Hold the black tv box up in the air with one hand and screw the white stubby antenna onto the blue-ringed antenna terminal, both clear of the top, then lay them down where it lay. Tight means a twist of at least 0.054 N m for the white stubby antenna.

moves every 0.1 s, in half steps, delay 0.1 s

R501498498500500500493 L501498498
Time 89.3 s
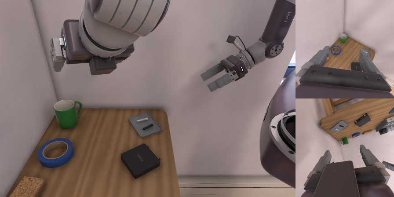C533 R551583409418557494498487401094e605482400 L466537341454559567586510550094e529445298

R490506501501498498500
R473518502504496498487
R448534506505492496500
R426548507507490492487
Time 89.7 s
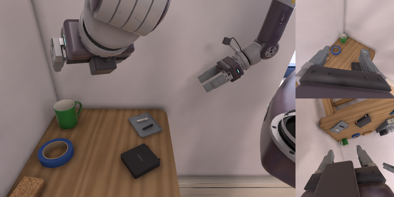C533 R544587410419559492501489401074e600486401 L466537341454559567586510550094e529445298

R413556508508488491500
R410558509508488491486
R410558509510488492500
R410558509510488492487 L503498499
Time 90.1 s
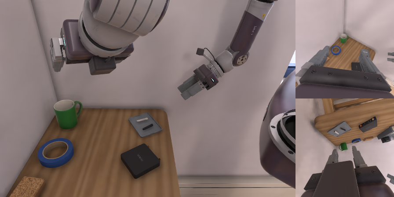C533 R528597412424563489509493401047e589494402 L466537341454559567586510550094e529445298

R410556509510488492500
R412556510510488492492
R420556513509490494500
R430554516506492494500
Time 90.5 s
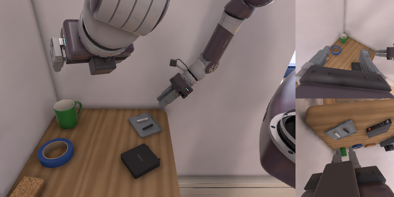C533 R506611414429569485519498402026e573510403 L466537341454559567586510550094e529445298

R448550520505496496500
R468546525
R485534521
R493520515
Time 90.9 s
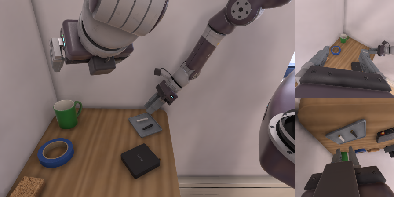C533 R498621418431571485521499402026e568521405 L466537341454559567586510550094e530445298

R498510508
R500502504
hold
hold
hold
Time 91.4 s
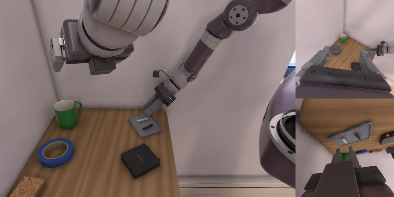C533 R497622419431571486520500402026e568523405 L466537341454559567586510550094e529445298

hold
hold
R504496500
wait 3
R499506497
R497514498
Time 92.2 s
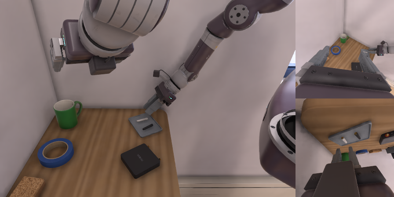C533 R497622419431571486520500402026e568524405 L466537341454559567586510550094e529445298

R494524499
R492532498
R492532498
R492526498
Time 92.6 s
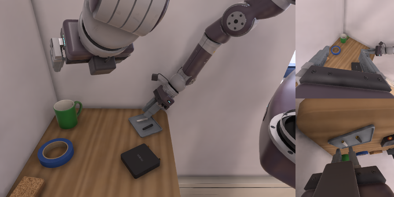C533 R496628419431571485520500402026e567530405 L466537341454559567586510550094e529445298

R495516497
R499510497
hold
hold
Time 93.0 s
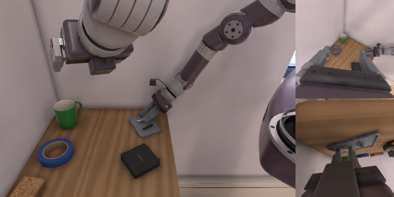C533 R494632418431571485520500402026e566533404 L466537341454559567586510550094e529445298

hold
R501498498500500500474
hold
R503498499
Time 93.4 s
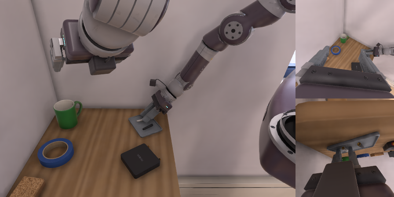C533 R494632418431571486520500402012e566533404 L466537341454559567586510550094e529445298

hold
R502496501 L505500499500502500494
R501488498 L508512498499506497500
R502476497 L514526497497512493488
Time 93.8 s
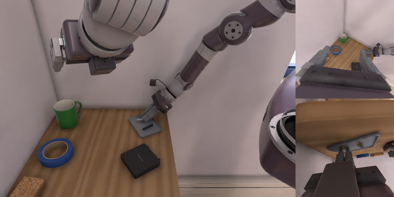C533 R494631418431571486520500402009e566533404 L467538341455559567587510549088e528446298

R501460494 L520544494496522488500
R502450492 L527558490493528484488
R503444488500504496500 L529566487492532481500
R505442484500508488500 L531566488492532481488
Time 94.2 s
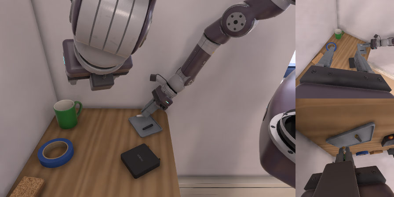C533 R494623417431571486520500402009e566523403 L471548340472565571594503534065e517451297

R505442480500512481500 L531566488492532481500
R506444475499516478500 L533566487492532481488
R508446472500520477500 L532564486492532481500
R509446473500520477500 L529562487492532481489
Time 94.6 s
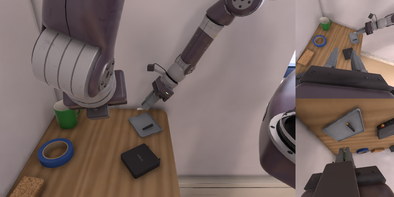C533 R495613414438578492511499401009e564510399 L476561338496570571599493513041e507458296

R509446473501518475500 L529564487491532483500
R508446475501518475500 L531562491493530484497
R507450476502518478500 L527554502495520490500
R509456477500516481500 L522546513497512493500
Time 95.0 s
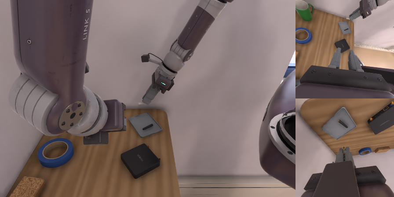C533 R496601408452588501495499400009e558490391 L482576335523572565597479489027e494471298

R510464480500514484500 L520536521498506496500
R509472485501510487500 L515528521
R508482491501508491500 L510516515
L508506507
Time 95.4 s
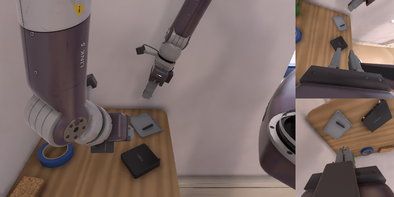C533 R497594404462592505486500401009e554481388 L485584339528573563596476486027e491477301

hold
hold
hold
hold
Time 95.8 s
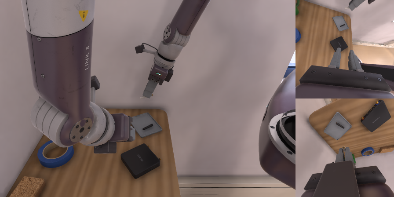C533 R497593404463593506485500401009e554481388 L485584340527573563596476486027e491477301

hold
R505498499 L504496500
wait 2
R504500500
hold
R502498501502498501500
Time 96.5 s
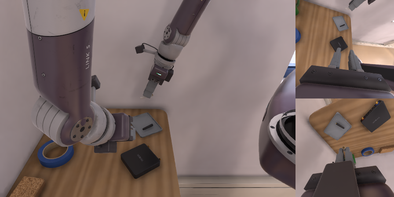C533 R497593404463593506485500401009e554481388 L485584340527573563596476486027e491476301

R496498500507496504500
R493502500513496506500
R493504503516494508500
R493504503518494509500
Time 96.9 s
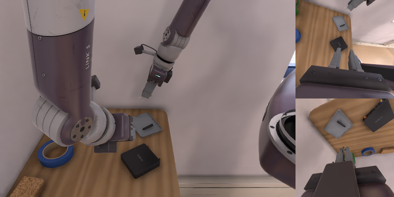C533 R496594404461592510487506401009e553482387 L485584340527573563596476486027e491476301

R493502503520494510500
R490500501523492512500 Le487496502
R484506500528488515500
R479506499533488515500
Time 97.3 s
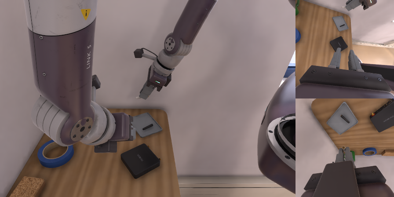C533 R492595404453585524493523403009e553485382 L485584340527573563596476486027e491476302

R478508494532486517500
R478506489530484520500
R477504484528482524500
R476504481527482525500
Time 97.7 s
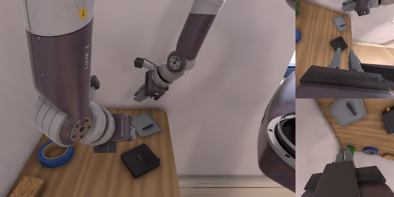C533 R488596403441573534498541409009e551490378 L485584340527573563596476486027e491476302

R476504481525482524500
R479504476522482525500
R483502471521480527500
R487500464517478529500
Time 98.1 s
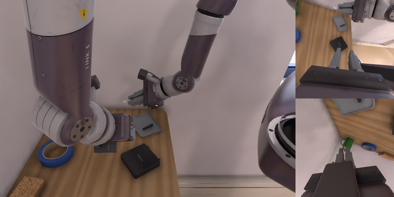C533 R482597397423553536501557418009e548501373 L485584340527573563596476486027e491476302

R487498459515478530500
R488496458513478529500
R491496457513476529500
R495496455512476531500
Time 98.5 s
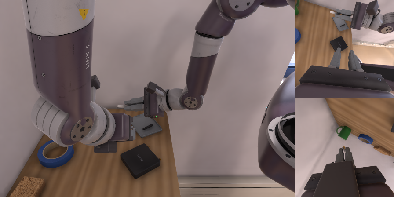C533 R479597388409532527501565424009e547511371 L485584340527573563596476486027e491476302

R498496452507476530500
R503494448506474529500
R509494447504472528500
R511494446503472530500
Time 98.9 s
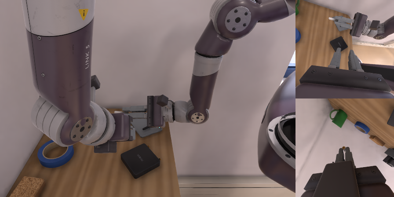C533 R479596378402514513500569427009e547519370 L485584340527573563596476486027e491476302

R511494446501472529500e612578493
R514494445501472529500e653590490 Le497500501
R527494439499470529500e659600488 Le498502499
R543492433496466533500e605588493 Le501504498
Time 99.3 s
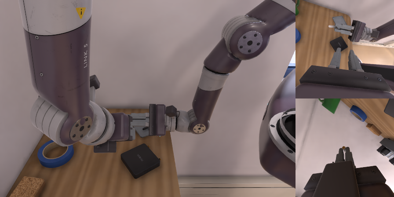C533 R479597369400497497500569428009e556531369 L485585340527573563596476486027e490476302

R545482434494464534500e549562499 Le497498498
R540496442492466528500e505554503 Le496502500
R531500449492470525500e495552504 Le496502500
R529500457494474522500
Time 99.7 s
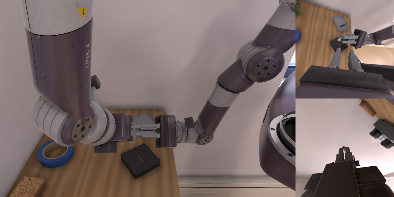C533 R488595356407475474503566425009e569545368 L485584340527573563596476486027e490476302

R525500466496480519500
R518498478497488512500
hold
R503498499499498502500
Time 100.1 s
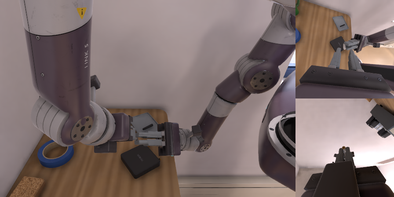C533 R492595349414464464506564423009e570553368 L485584340527573563596476486027e490476302

hold
hold
hold
L507504504
L509514508
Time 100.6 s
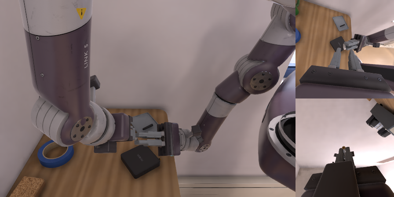C533 R492595349414464464506564423009e570554368 L485584340527573563596476486027e490476302

L513524517499502502500
L514530523
L514530523
L514528520500498500497
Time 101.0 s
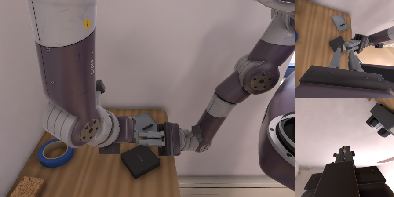C533 R492595349414464464506564423009e570554368 L487589343527573563596477485027e488480305

L512522519
L510516515
L506510509499500502500
L506504506
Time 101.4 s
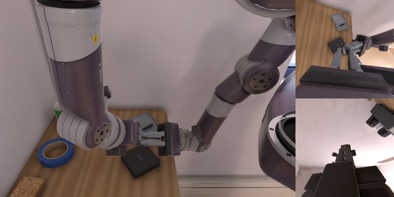C533 R492595349414464464506564423009e570554368 L489595347527573563596476486024e487485309

hold
hold
hold
L502498501500500500477
hold
